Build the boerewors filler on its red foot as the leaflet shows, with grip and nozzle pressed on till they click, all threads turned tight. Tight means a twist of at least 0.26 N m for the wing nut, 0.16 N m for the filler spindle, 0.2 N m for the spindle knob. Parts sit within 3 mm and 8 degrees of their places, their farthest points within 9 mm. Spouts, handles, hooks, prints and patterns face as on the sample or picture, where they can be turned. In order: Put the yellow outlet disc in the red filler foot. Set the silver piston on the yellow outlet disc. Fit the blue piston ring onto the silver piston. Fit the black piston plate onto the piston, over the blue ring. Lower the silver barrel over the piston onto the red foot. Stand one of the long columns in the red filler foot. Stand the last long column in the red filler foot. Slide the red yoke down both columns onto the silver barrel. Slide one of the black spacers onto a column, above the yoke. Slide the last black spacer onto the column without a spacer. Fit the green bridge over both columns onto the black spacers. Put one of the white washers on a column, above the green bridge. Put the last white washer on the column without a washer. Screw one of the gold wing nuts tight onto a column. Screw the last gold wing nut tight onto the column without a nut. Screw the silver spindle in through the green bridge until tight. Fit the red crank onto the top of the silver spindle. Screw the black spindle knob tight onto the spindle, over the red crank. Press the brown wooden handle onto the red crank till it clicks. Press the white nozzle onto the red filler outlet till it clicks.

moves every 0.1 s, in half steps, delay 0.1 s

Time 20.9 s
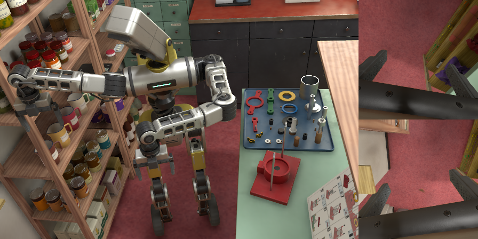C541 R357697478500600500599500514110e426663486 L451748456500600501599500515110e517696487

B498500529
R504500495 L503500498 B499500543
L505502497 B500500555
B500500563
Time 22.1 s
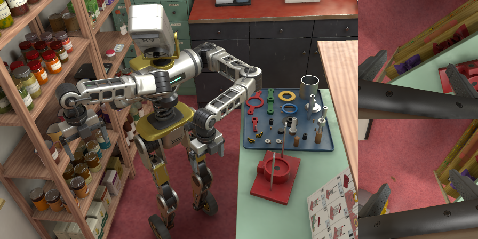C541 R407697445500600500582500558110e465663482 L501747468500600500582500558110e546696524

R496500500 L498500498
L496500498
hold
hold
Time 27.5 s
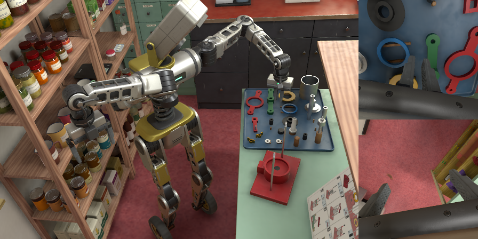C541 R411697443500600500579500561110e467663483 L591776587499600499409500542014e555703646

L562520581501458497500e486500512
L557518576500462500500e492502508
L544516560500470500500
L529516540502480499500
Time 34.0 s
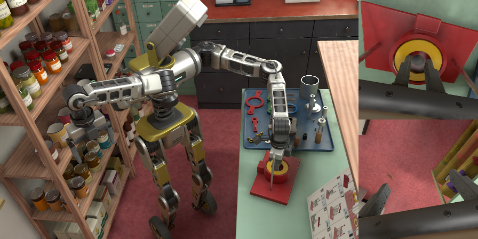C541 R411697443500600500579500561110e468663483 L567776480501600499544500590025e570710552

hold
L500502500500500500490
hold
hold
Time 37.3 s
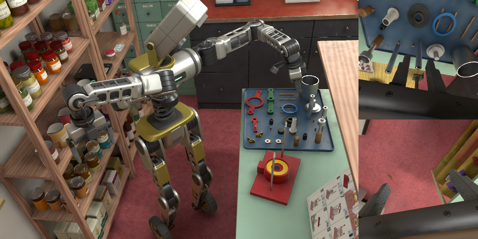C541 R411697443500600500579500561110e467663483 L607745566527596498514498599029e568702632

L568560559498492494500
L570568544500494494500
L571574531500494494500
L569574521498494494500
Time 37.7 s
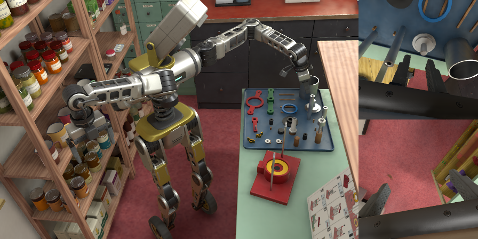C541 R411697443500600500579500561110e467663483 L622759578532595498509499600029e563704638

L554560515
L534542510499498498500
L514520503
L504506498499500498500
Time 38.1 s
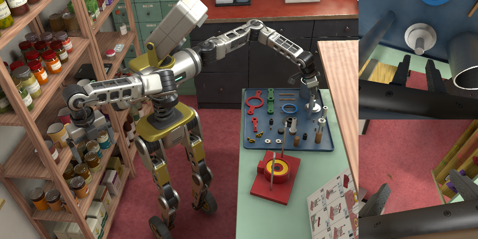C541 R411697443500600500579500561110e467663483 L633771582533594499506499600029e566704634

hold
hold
L497514499
L497528499
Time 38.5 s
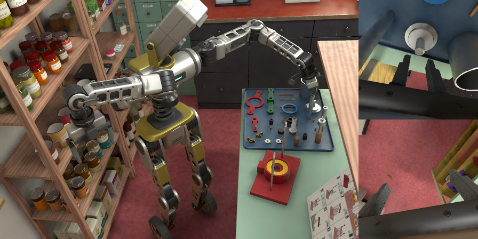C541 R411697443500600500579500561110e467663483 L633771581534594498506500600029e566704634

L500538500
L500542500
L500534500
L500524500
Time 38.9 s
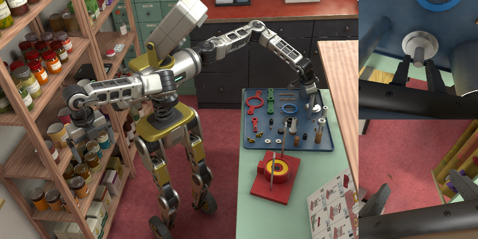C541 R411697443500600500579500561110e468663483 L633780581534594498506500600029e567704632

L500512500
hold
hold
L500500500500500500482
hold
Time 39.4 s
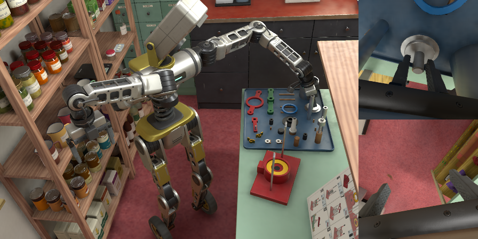C541 R411697443500600500579500561110e468663483 L633782581534594498506500600029e568705632

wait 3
L500500500500500500492
hold
hold
L499484503
L495468504
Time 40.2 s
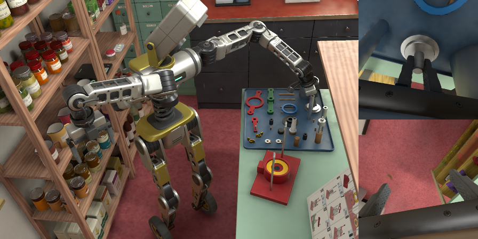C541 R411697443500600500579500561110e468663483 L633782581534594498506500600018e568705632

L487458510
L477456512500502500500
L457458507500504500500
L438462496500504500500
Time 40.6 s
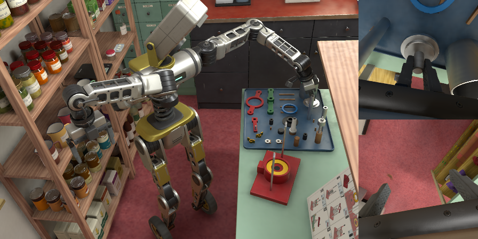C541 R411697443500600500579500561110e468663483 L630774583534594498506500600018e564704636

L420470479500506500500
L410476466501508502500
L410482451501508502500e495502509
L416484439500508500500e510506492
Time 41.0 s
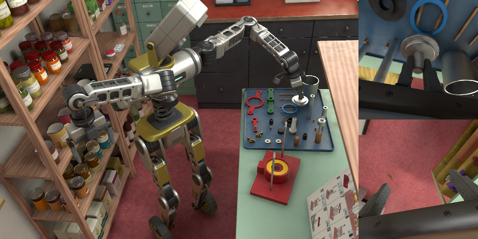C541 R411697443500600500579500561110e468663483 L613767579534594496511500599018e559702642

L420486432498510501500e521504478
L423486430499510503500e530504468
L424486427501508502500
L429484423500508500500
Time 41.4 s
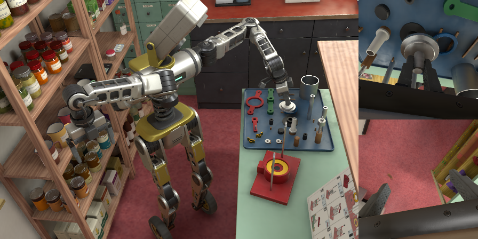C541 R411697443500600500579500561110e467663483 L595764565533594494518500598018e562703638

L436484418500510500500
L442486413500510500500
L447488409500508500500e550500401
L451488408498508501500e541496394
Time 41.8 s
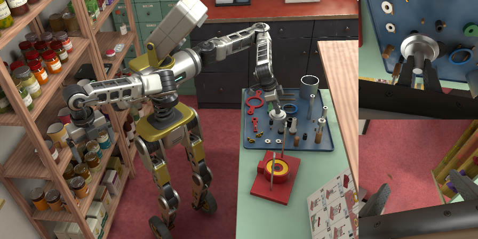C541 R411697443500600500579500561110e467663483 L581760547533594492525500597018e573704623

L455488406498510501500e531496392
L455490406500510500500e523498389
L454488404500508500500e513496386
L456488404498508501500
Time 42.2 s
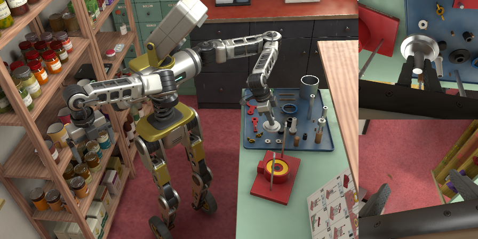C541 R411697443500600500579500561110e467663483 L570758526532594490531500595018e580704598

L462490403498510501500
L469492400500510500500
L486492398499508498500
L503492399497508499500
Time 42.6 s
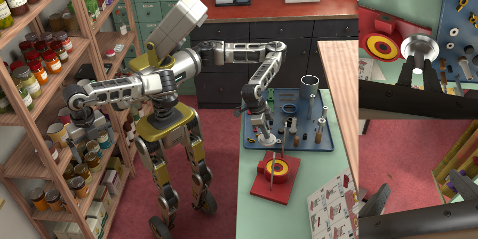C541 R411697443500600500579500561110e468663483 L562756505531594488537500593018e579703574

L521498405498510501500
L535506416500508500500
L531518444499506498500
L523526471
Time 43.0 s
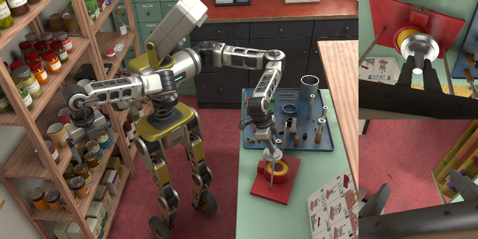C541 R411697443500600500579500561110e468663483 L565756484530594486542500591018e574703559

L512518488
hold
hold
hold
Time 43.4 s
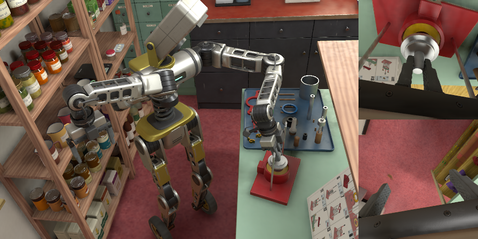C541 R411697443500600500579500561110e468663483 L568760479531594485544500590018e573705556

L502514504
L503526503
L503528501
L500524500
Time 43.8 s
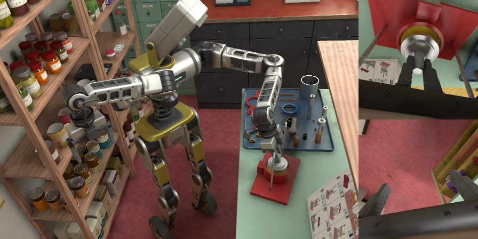C541 R411697443500600500579500561110e468663483 L568764480531594485544500590018e573707557

L498520501
L500514500
L500508500
hold
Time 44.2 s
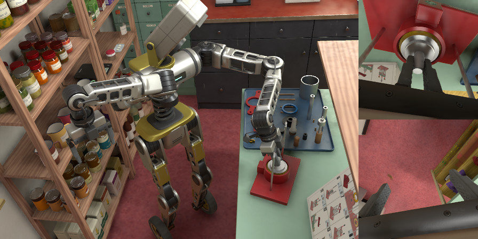C541 R411697443500600500579500561110e468663483 L568768480531594485544500590018e573709556

hold
L500502500500500500515
hold
hold
hold
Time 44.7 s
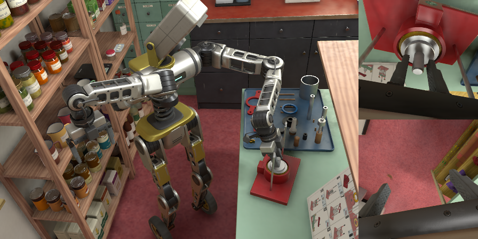C541 R411697443500600500579500561110e468663483 L568768480531594485544500590033e573709557

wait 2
L499480503
L495460509500500500503
L486448534499498503500
L478448561500496506506
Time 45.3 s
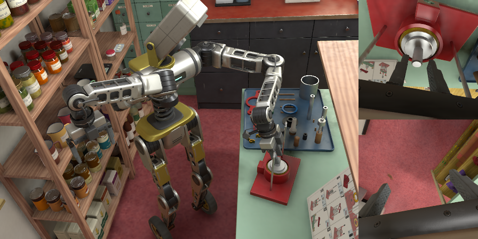C541 R411697443500600500579500561110e468663483 L567762482531594485544500590036e574707557

L481462584503494507500
L488484596504494509505
L509506600504494509500
L530518598504492509505
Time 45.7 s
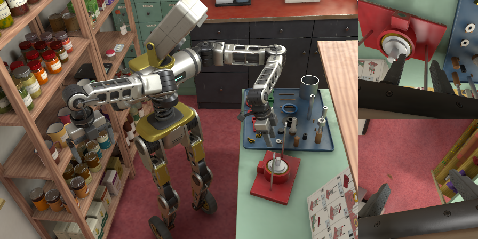C541 R411697443500600500579500561110e468663483 L564756500526596487540502592046e579704571

L541526593505492511500
L545528592504494509504
L544530590504494509500
L544530590504492509505
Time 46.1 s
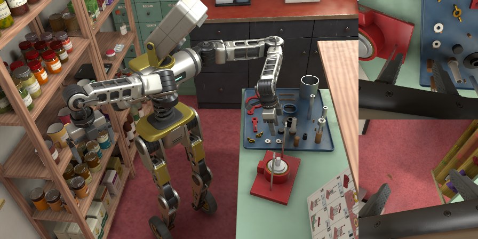C541 R411697443500600500579500561110e467663483 L573761521520598490535502594055e581706593

L546528589504492509500
L546528589504494509505
L546528589503494507500
L546528589505494507504
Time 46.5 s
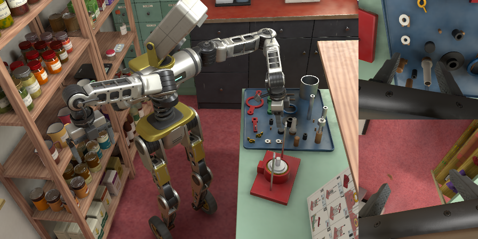C541 R411697443500600500579500561110e467663483 L583768541513599494530502595065e577706614

L544528590506492508500
L546528589504492509505
L546526589503494507500
L544526590503494507504
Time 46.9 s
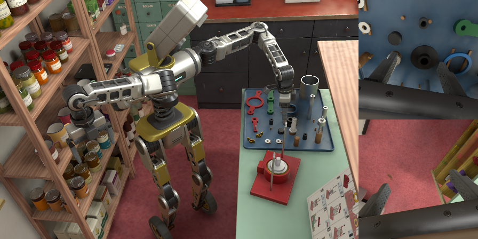C541 R411697443500600500579500561110e467663483 L593774561507600497525501597074e570705628

L542526586503494507500
L539526579503494507500
L532522560502494506500
L521520541502496504500
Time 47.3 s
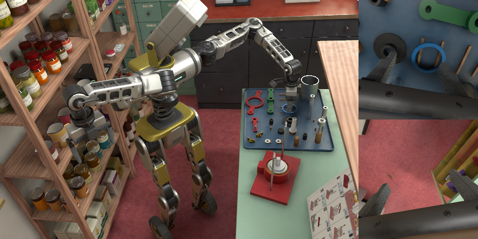C541 R411697443500600500579500561110e468663483 L602780579501600499520501598078e564702636

L511512521
hold
hold
hold
hold
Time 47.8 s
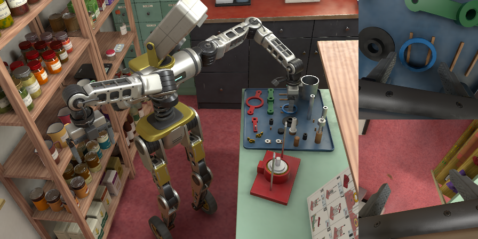C541 R411697443500600500579500561110e468663483 L604782583500600499519500598078e563702637

hold
L501500497
hold
L499500498
hold
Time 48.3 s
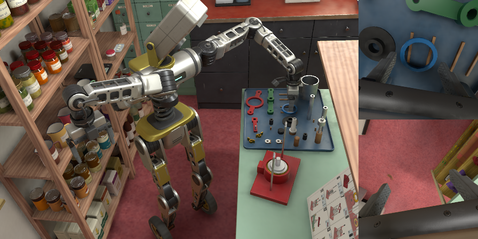C541 R411697443500600500579500561110e468663483 L604782583500600499519500598078e564702637

hold
L501516502
L501532502503500501500
L501532502
L500524500500500500500
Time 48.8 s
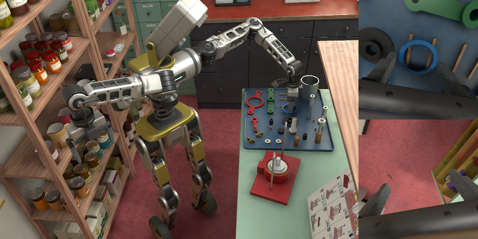C541 R411697443500600500579500561110e468663483 L604785583500600500519500598078e564703636

L501514502
hold
L500500500
L499500498500500500482
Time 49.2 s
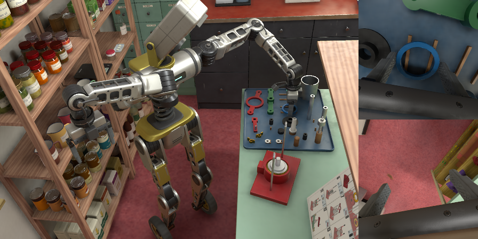C541 R411697443500600500579500561110e468663483 L604789583500600500519500598078e565703635

hold
hold
hold
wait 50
L499480498
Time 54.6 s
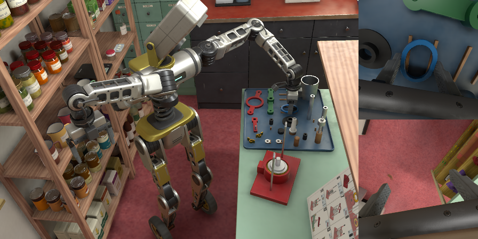C541 R411697443500600500579500561110e468663483 L604789583500600500519500598060e565703635

L497460493
L485444474500502500500
L472438449500504500500
L462446429500506500500
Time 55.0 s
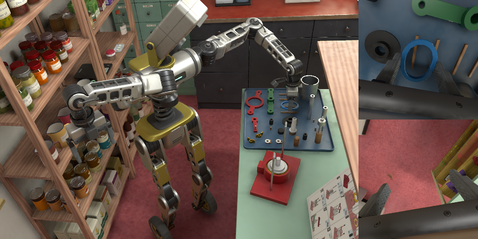C541 R411697443500600500579500561110e468663483 L602779579500600500520500598060e564702636

L455456419500506500500
L453462418500506500500
L454462415501506502500
L454462415501508502500
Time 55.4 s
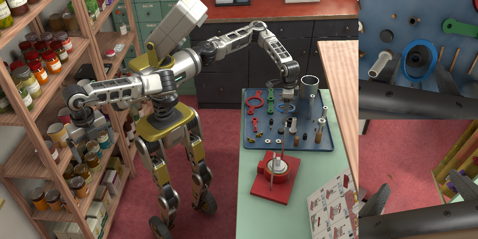C541 R411697443500600500579500561110e468663483 L592769561500600500525500597060e569704630

L454462415500508500500
L452462416500506500500
L452462416498506501500e528498428
L454462415498506501500
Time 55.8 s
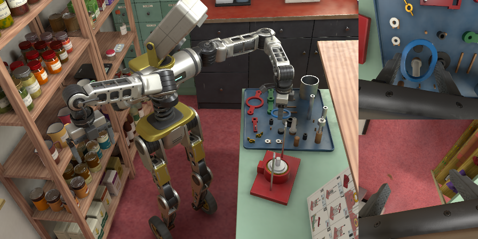C541 R411697443500600500579500561110e468663483 L582761542500600501530499596060e576707616

L455462417500506500500
L454462415500506500500
L454462415500508500500
L454462415500508500500
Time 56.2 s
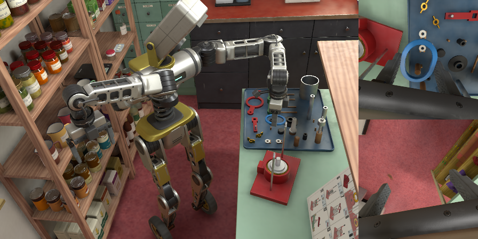C541 R411697443500600500579500561110e468663483 L572752523500600501534499594060e580706597

L454464415500506500500
L463470411498506501500
L474480407498506501500
L495502405500506500500
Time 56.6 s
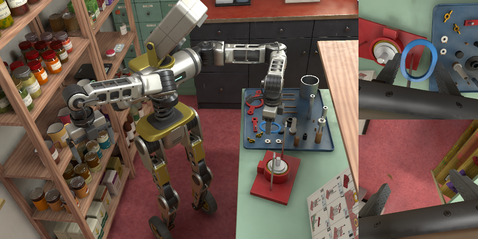C541 R411697443500600500579500561110e468663483 L563745504500600500539500592060e580703576

L515524405500506500500
L525544418498506501500
L527562435
L522574458499502498500
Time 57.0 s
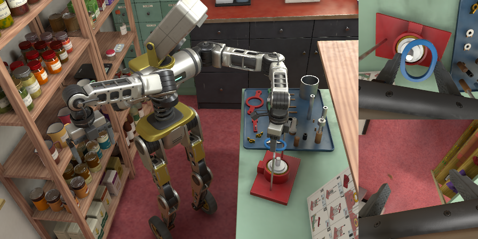C541 R411697443500600500579500561110e468663483 L565751485499600501543500590060e574704557

L512580478499502498500
L505568491
L502550499
L501526502
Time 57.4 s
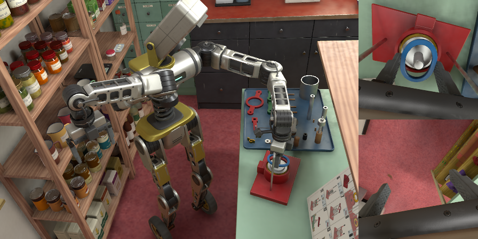C541 R411697443500600500579500561110e468663483 L567766480500600501544499590060e570711552

hold
L503500501
hold
hold
L500500500
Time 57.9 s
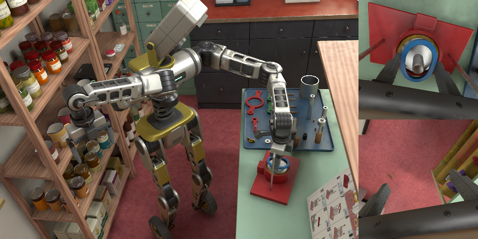C541 R411697443500600500579500561110e468663483 L568769480500600500544500590060e570712552

L498506501
L498514501
L498516501500500500506
L497510499
L497506499500500500504
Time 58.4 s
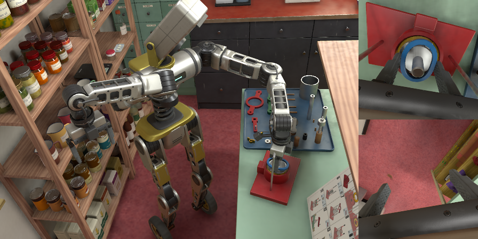C541 R411697443500600500579500561110e468663483 L567771480500600500544500590066e570714552

hold
L500502500500500500503
hold
L500502500
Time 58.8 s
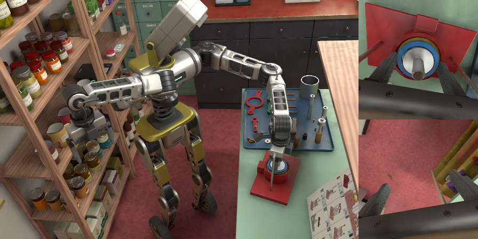C541 R411697443500600500579500561110e468663483 L567772480500600500543500590073e570714552

L500502500
L500504500
L500508500
L501510502
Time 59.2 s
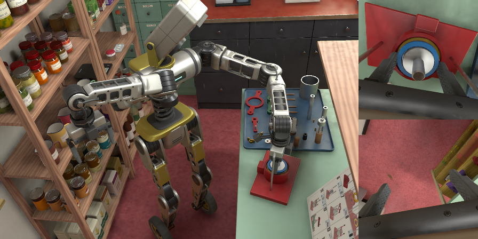C541 R411697443500600500579500561110e468663483 L567772480500600500544500590073e570714552

hold
hold
L501508502500500500511
hold
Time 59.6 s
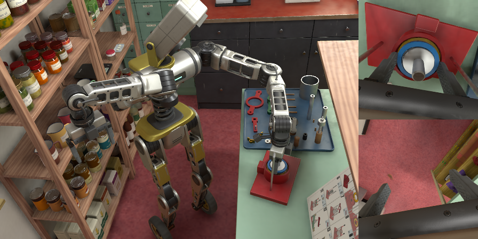C541 R411697443500600500579500561110e468663483 L567772480500600500544500590073e570714552

hold
hold
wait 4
L500486500
L499462503503500501497
